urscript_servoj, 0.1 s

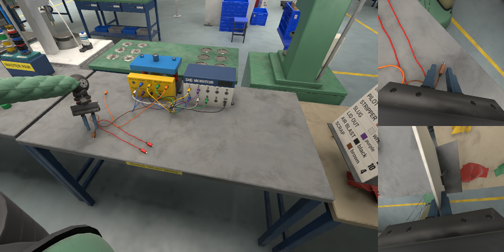R joints 107 66 -99 94 -72 92 21, 775 -476 380, -3 20 -98, 13 -97 -20, 4. L joints 84 84 -107 93 109 -87 -134, 554 675 53, -38 -29 -88, -65 76 3, 25. Torso joints 767. Base. Head 19 45. Camera 139 28 669, 67 24 -71, 33 -94 0
servoj([1.8716, 1.1472, -1.7204, 1.6412, -1.2523, 1.6101, 0.3743]) # right
rq_move(246) # right
servoj([1.4695, 1.4575, -1.8684, 1.6182, 1.8951, -1.5219, -2.3386]) # left
rq_move(197) # left
set_torso([0.767])
set_base([0.000, 0.000, 0.0000])
set_head([0.3399, 0.7768])

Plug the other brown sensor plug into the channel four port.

servoj([1.8719, 1.1490, -1.7153, 1.6402, -1.2454, 1.6105, 0.3730]) # right
rq_move(255) # right
servoj([1.4462, 1.4503, -1.8729, 1.5943, 1.9068, -1.5305, -2.4399]) # left
set_base([0.000, 0.000, 0.0005])
